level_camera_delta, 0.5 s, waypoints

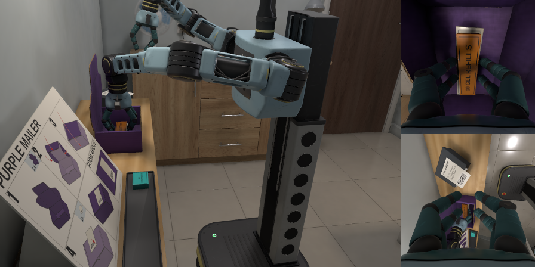R -213 274 1316, -22 97 -11, 96 24 16, 22, tips 19 -19 131, 19 19 131, -19 19 131, -19 -19 131. L -253 498 1064, 0 100 0, -99 0 -17, 39, tips 19 28 131, 19 -28 131, -19 -28 131, -19 28 131. Base. Camera 535, 2 43 90, 100 -4 0

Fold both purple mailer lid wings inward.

R464512444500500500499t500500500i500500500m500500500r500500500 L509406472501500506486t500492500i500508500m500508500r500492500 B500500500
